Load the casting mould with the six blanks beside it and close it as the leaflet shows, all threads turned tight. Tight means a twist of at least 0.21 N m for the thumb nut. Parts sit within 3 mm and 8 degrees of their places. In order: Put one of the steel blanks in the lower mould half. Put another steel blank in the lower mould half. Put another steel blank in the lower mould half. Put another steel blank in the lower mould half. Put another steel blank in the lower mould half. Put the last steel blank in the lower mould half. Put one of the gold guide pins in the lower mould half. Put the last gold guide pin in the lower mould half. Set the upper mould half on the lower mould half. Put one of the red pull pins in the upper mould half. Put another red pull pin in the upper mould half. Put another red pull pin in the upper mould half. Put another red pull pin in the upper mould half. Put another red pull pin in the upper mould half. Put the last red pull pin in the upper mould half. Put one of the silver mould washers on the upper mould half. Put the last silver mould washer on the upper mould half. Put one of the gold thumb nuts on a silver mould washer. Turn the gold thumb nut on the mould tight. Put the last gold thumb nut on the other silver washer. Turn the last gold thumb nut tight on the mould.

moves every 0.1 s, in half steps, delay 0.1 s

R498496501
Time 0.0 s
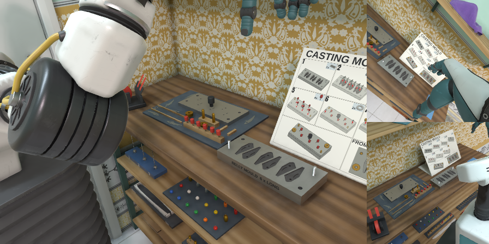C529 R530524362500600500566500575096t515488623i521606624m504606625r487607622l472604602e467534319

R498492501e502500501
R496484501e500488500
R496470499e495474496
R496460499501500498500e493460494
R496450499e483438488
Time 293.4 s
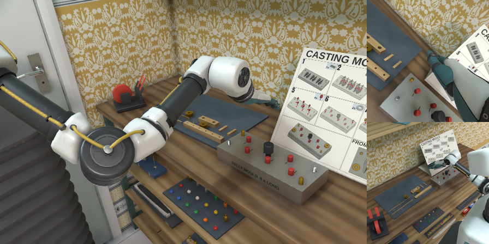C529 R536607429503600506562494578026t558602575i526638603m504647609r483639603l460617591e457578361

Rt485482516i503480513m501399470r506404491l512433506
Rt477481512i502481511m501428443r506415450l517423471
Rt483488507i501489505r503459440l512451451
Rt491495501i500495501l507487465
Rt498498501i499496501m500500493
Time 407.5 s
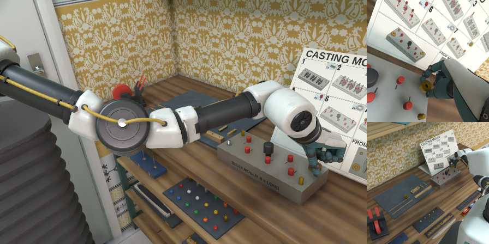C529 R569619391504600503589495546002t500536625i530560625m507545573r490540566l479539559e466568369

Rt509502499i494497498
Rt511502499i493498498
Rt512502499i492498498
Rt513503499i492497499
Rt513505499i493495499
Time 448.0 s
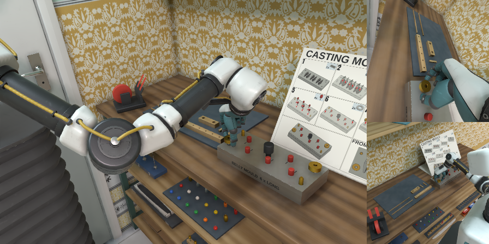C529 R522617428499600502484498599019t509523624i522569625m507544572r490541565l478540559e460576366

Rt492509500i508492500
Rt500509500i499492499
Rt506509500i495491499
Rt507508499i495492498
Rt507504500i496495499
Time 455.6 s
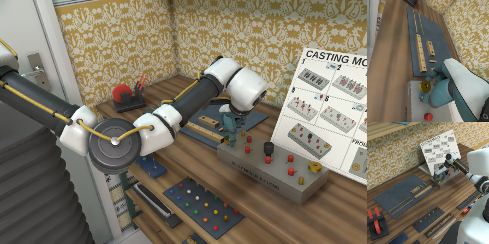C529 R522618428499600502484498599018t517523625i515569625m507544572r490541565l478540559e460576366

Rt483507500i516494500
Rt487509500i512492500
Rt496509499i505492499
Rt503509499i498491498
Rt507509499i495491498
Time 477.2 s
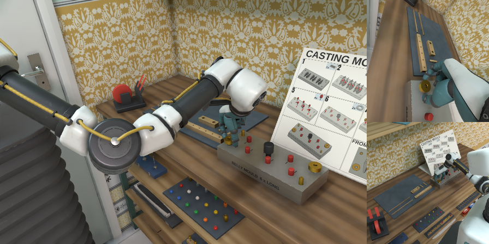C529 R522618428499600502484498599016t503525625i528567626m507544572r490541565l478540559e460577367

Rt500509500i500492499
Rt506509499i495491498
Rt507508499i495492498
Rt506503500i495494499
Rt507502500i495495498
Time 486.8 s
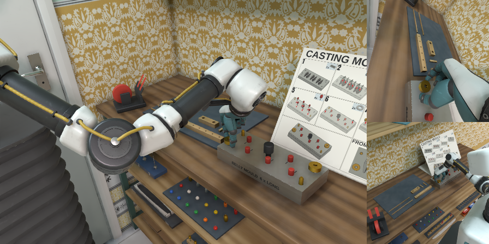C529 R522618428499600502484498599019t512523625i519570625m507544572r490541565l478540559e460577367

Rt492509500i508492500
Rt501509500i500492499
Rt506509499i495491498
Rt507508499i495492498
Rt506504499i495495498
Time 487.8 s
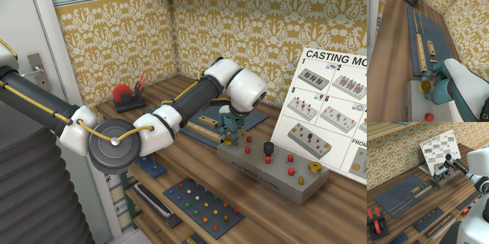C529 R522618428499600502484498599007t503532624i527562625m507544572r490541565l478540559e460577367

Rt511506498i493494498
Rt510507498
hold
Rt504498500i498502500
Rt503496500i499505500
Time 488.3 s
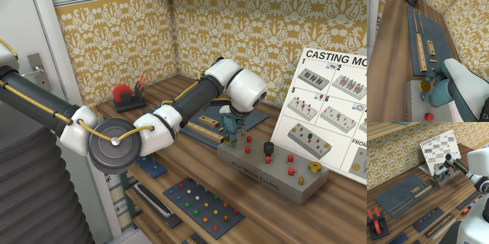C529 R523618428499600502484498599013t514526624i516565625m507544572r490541565l478540559e460577367

Rt500496500i500505500
Rt493499500i507502500
Rt485503500i513497500
Rt483507500i516493500
Rt488509500i510492500
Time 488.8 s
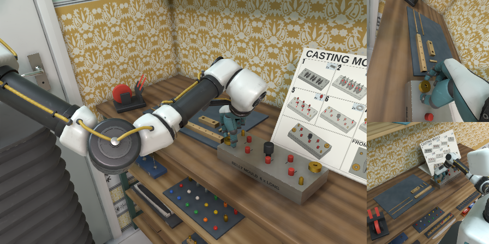C529 R522618428499600502484498599019t512523625i519570625m507544572r490541565l478540559e460577367

Rt497509499i503492499
Rt505509499i497492498
Rt507509499i495491498
Rt507504500i495494498
Rt507503500
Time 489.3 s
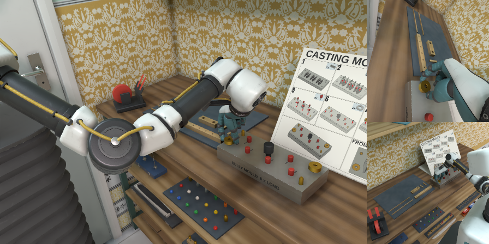C529 R522618428499600502484498599003t500534624i531560625m507544572r490541565l478540559e460577367

Rt508503500i494495498
Rt509502499i493496498
Rt511502499i492496498
Rt512503499i492495498
Rt513505499i493494498
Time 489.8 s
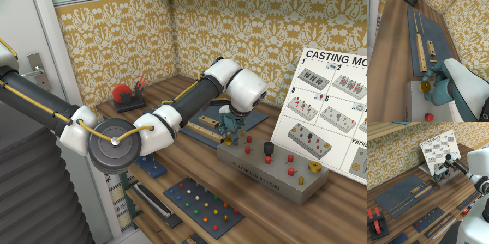C529 R522618428499600502484498599009t505530624i523564625m507544572r490541565l478540559e460577367

Rt512506499i495494498
R496496499
Rt507498500i498502500
Rt506495500i498505500
Rt505495500
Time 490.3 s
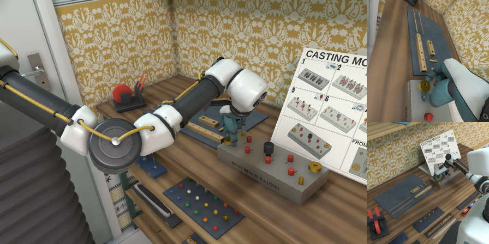C529 R523618428500600502484498599013t511527624i516566625m507544572r490541565l478540559e460577367

Rt497497500i504503500
Rt488501500i511499500
Rt483506500i515495500
Rt485508500i514492500
Rt493509500i506492500
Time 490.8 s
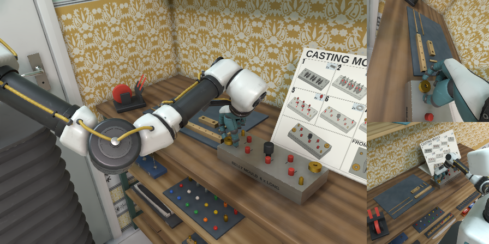C529 R522618428499600502484498599017t505524625i526568625m507544572r490541565l478540559e460577367

Rt502509500i499492499
Rt507510499i494491498
Rt508506499
Rt507503499i496494498
Rt507503500i495495498
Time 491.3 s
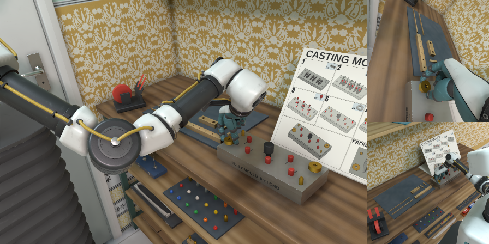C529 R522618428499600502484498599003t501534624i530560625m507544572r490541565l478540559e460577367

Rt508503500i494496498
Rt509503499i493496498
Rt511503499i493496498
Rt512503499i494495498
Rt512504499i494494498
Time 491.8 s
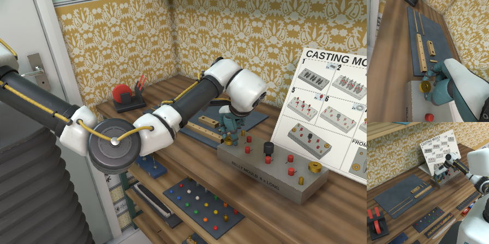C529 R522618428499600502484498599009t505530624i522564625m507544572r490541565l478540559e460577367

Rt511505499i495494498
Rt507498500i496501500
Rt505496500i498503500
Rt503495500i499504500
Rt499497500i502503500
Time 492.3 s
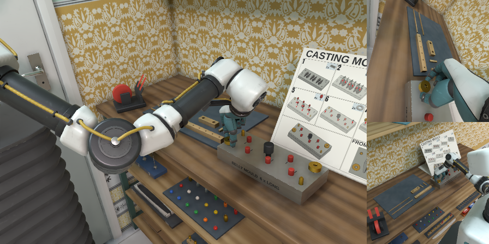C529 R522618428499600502484498599016t514525624i516568626m507544572r490541565l478540559e460577367

Rt492500500i508500500
Rt486504500i513496500
Rt485508500i514493500
Rt491508500i508492499
Rt499509500i501492499
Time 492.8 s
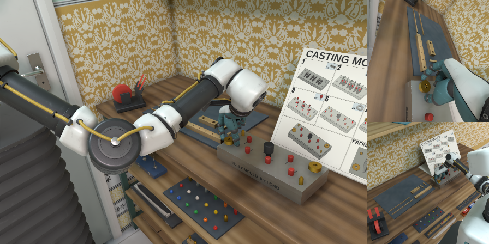C529 R522618428499600502484498599012t499528625i531565626m507544572r490541565l478540559e460577367

Rt506509499i496492498
Rt507508499i494492498
Rt507504500
Ri496494498
Rt507503500i496494498
hold
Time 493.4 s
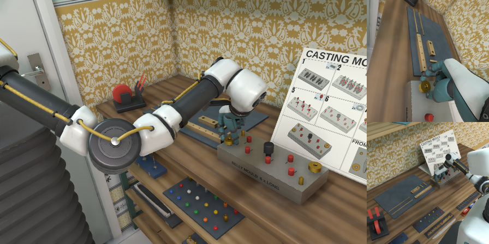C529 R522618428499600502484498599004t500534624i530561625m507544572r490541565l478540559e460577367

Rt507503500i495494498
Rt508503500i495494498
Ri496495498
Rt508503500i496495498
hold
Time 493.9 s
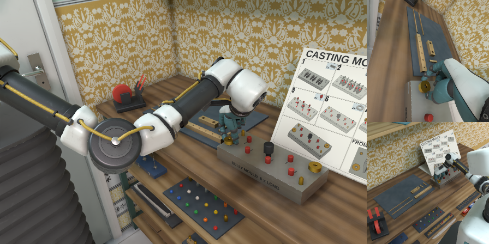C529 R522618429499600502484498599005t502533624i527562625m507544572r490541565l478540559e460577367

Rt502496501i500501500
Rt500493501i503504500
hold
Rt498497500i504501500
Rt496501500i504498500
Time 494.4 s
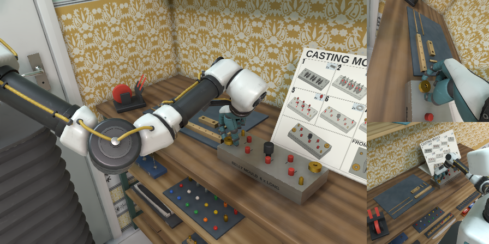C529 R522618428499600502484498599013t502528625i527566625m507544572r490541565l478540559e460577367

Rt495503500i505496500
Rt497505500i503495500
Rt500506499i500495499
Rt505507500i496493499
Rt507508499i494492498
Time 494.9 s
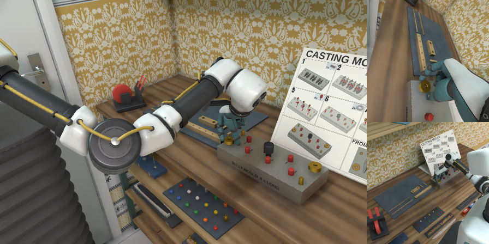C529 R522618428499600502484498599006t497532625i533561625m507544572r490541565l478540559e460577367

Rt507504500
Ri496494498
hold
Rt506503500i496494498
hold
Rt507503500i496494498
Ri496494498
hold
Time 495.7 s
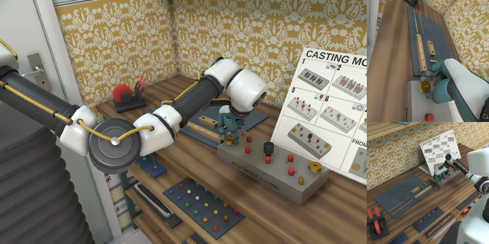C529 R522618428499600502484498599004t500534624i529561625m507544572r490541565l478540559e460577367

hold
Rt505504500
Rt502501500i500497499
Rt498496500i502502499
Rt498495501i502503500
Rt502493501i499504500
Rt508493500i493506500
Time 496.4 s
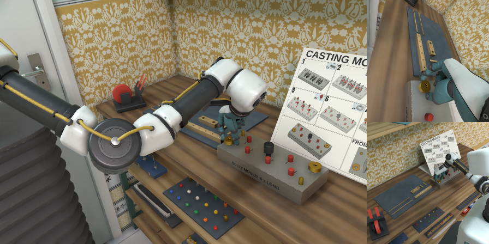C529 R522618428499600502484498599009t500531624i530564625m507544572r490541565l478540559e460577367

Rt512494500i488506500
Rt512495500i488504500
Rt499501500i501499500
Rt502500500i497500500m499500502l500499501
Rt503500500r500499501
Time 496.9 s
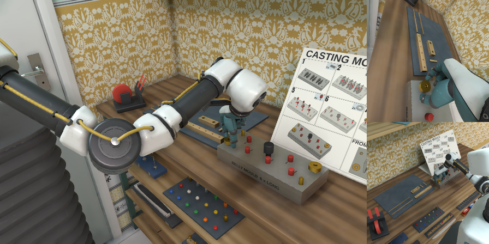C529 R522618428499600502484498599019t512523625i519570625m507544572r490541565l478540559e460577367

Rt505508500i495499500l501499501
Rt502507500i498496500
Rt501506500i499495500
Rt501500499i500495500
Rt501506498i500497499
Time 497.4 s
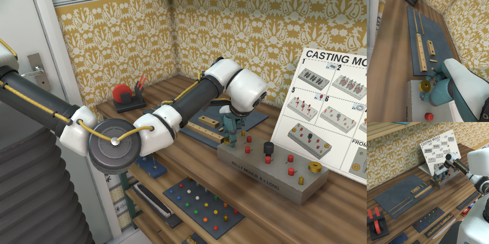C529 R522618428499600502484498599014t514527625i515568626m506544574r490540566l479539560e460577367

Rt501510497i501493498m500500498r500500498l500500498
Rt501511498i501494498m500500497r500500497l500500497
Rt501510498m500500497r500500497
Rm500500497r500500497l501500497
R496496501m500500497r500500497
Rm500500497r500500497l500500498
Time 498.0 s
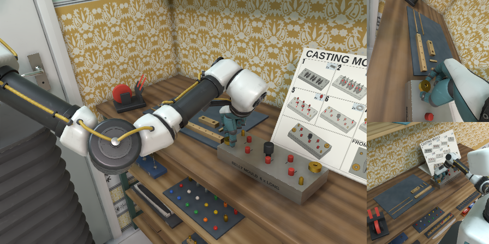C529 R522618428499600502484498599013t514528625i515567625m506544570r490540563l479539557e460577367

hold
Rm500500497r500501498l500501498
hold
hold
Rr499501499l500501499
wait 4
Rt500504499i500497499m500500501r500500501l500500501
Rt500496500i500504500m500500502r500500502l500500502
Rt499495500i502505500m500500503r500499503
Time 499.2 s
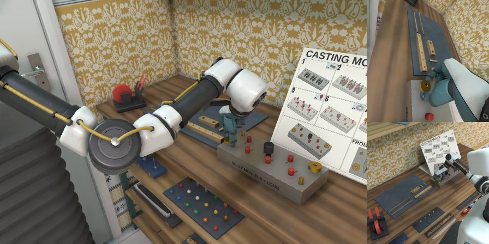C529 R522618428499600502484498599013t514528625i515567625m506544565r490541558l478541553e460577367

Rt493498500i507503500m500500503l501499502
Rt487503500i513498500m500500503r500500502
Rt484508500i514493500r500500502l501500502
Rt489509500i510491500
Rt497509500i503492500m500500501l500500501
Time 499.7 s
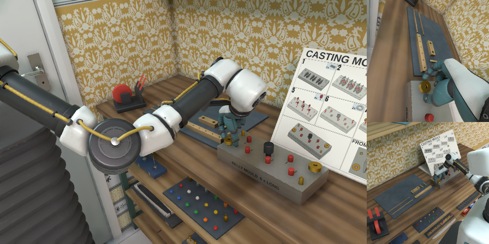C529 R522618428499600502484498599015t501526625i528568625m506544570r490540562l479540556e460577367

Rt504509500i497492499r500500501
Rt507509500i494492498m500500501
Rt507505500m500500501r500500501l500500501
Rt507503500i496495498
Rt508502500i495495498m500500501
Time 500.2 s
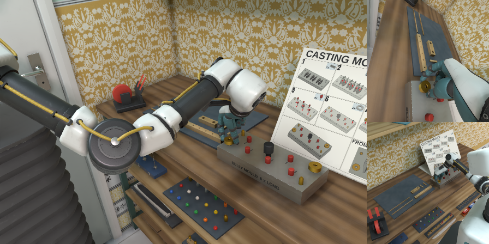C529 R522618428499600502484498599002t499536625i530561625m506544571r490540563l478540557e460577367

Rt510501499i494496498
Rt511501499i493497498
Rt512501499i493497498r500500501
Rt513502500i493496499
Rt514502500i494496499
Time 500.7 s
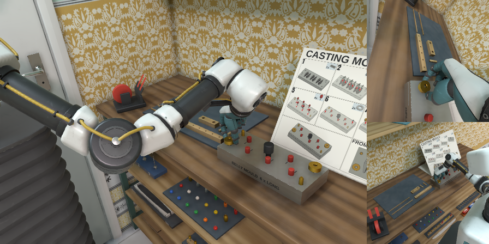C529 R523619429499600502484498599006t503534623i522564625m506544572r490540564l478540558e460577367

Rt514503500i496495499
Rt511495501i497503500
Rt510492501i498506500
Rt509492501i499506500
Rt498496500i503503500
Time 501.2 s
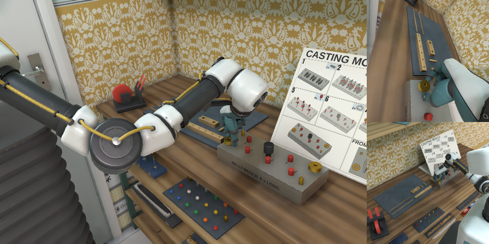C529 R523618428499600502484498599015t513527624i515568625m506544572r490540565l478540558e460577366

Rt489501500i510499500
Rt483506500i515494500
Rt485509500i515492500
Rt493509500i507492500
Rt502509500i500492499
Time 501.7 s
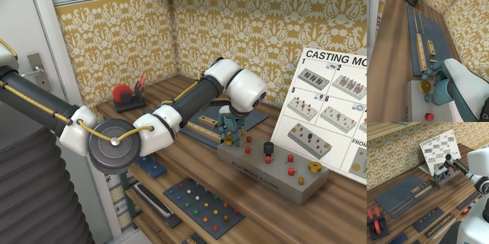C529 R522618428499600502484498599015t501526625i528568625m506544572r490540565l478540558e460577367

Rt507509500i495491498
Rt508506500i495494498
hold
Rt507502500i495496499m500500501
R498496499t508502500i494497499
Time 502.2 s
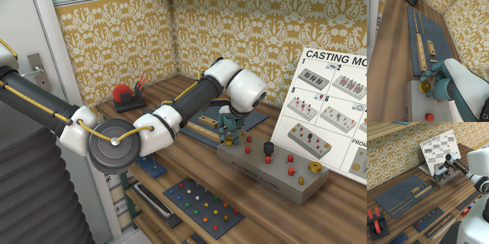C529 R522619428499600502484498599002t500536624i530560625m506544572r490540565l478540558e460577367

Rt510501499i493497498
Rt512501499i492497498
Rt513501499i493496498
Rt513502499i493496498
Rt513503500i495495499
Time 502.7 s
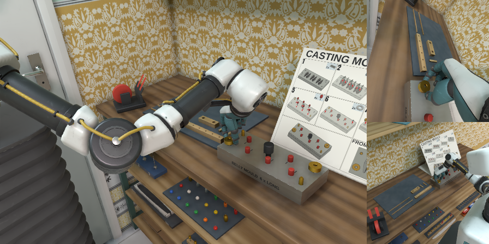C529 R523619429499600502484498599006t504533623i521564625m506544573r490540565l478540558e460577367

Rt511503500
Rt510500501i499498500
Rt509494501i499504500
Rt509491501i499507500
hold
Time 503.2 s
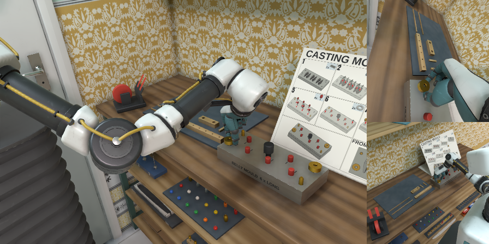C529 R523618428500600502484498599012t510529624i515567625m506544573r490540565l478540558e460577367

Rt501497500
Ri500501500
Rt499500501i501500500
Rt500501500i500499500
Rt500499500m500500501r500500501
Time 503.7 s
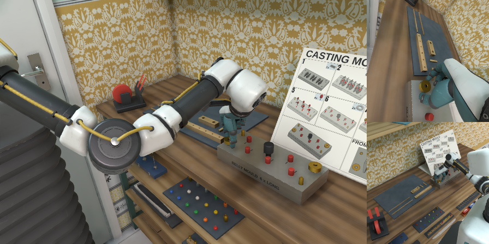C529 R522619428499600502484498599020t515523624i515572625m506544573r490540565l478540558e460577367

Rm500499501l501499502
Rt500501500i500499500r500500501
Rt500505500i500495500
hold
Rt500505500i500494500
Rt500500499i500497500
Rt501512497i502488497m500500499r500500499l500500499
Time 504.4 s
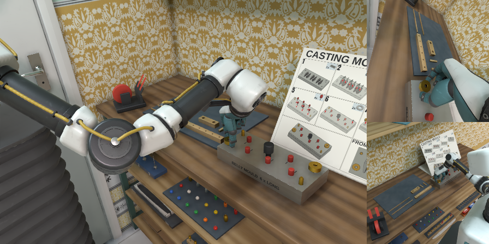C529 R522618428499600502484498599014t515526624i515567626m506543574r490540566l479539560e460577367

Rt502523493i504478492m500500497r500500497l500500497
Rt503530489i505471488m500500497
Ri505471488m500500497r500500497l501500497
Rt504530488m500500497r500500497
Rt503528490i503473489m500500497l501501498
Rt504529489i505472489m500500497r500500497l500500498
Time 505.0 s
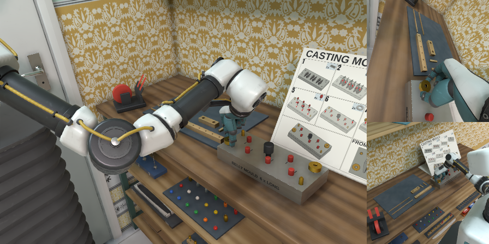C529 R522619428499600502484498599011t514528624i515565625m506543570r490540562l479540556e460577367

hold
Rt505530488i505471488m500500497r500501497l500500498
R496496501500506500500t504526490i501474489m500500497l500501498
R496494501500518500500t504524491i502477491m500500497r500501498l500501498
R498494499500526500500t505527490i504475490m500501498r500501498
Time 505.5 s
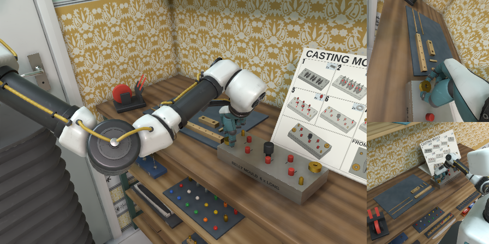C529 R522619428499600502487498599011t514528624i516565625m506543565r490541558l479540552e459577366

R498496499500528500500t506530488i504472488l500501499
R498496499501530498500t508533487i506469487m500501499r499501499
R498494499501528498500r499502499
R494494500500528500500
R493496502500528500500
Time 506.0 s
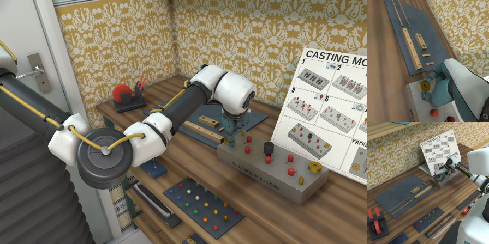C529 R523619428500600502511498599010t513529624i515564625m507545563r490542556l478542551e456577359

R493494502500528500500
R493494502500528500500t511532486i506471487
R493496502500528500500
R493494502500528500500
R493494502500528500500t514532487
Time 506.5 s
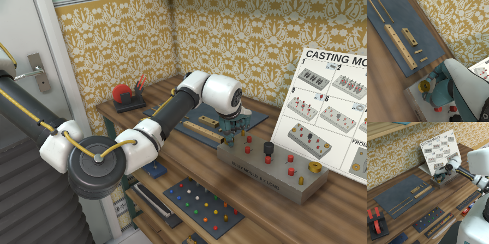C529 R523619428501600502538498592009t509530623i515563625m507545562r490543556l478542551e453579354

R493494502502530501500
R493494502502526501500
R493494504500516500500
R493494504500512500500t515532487i505472488
R493494504500510500500
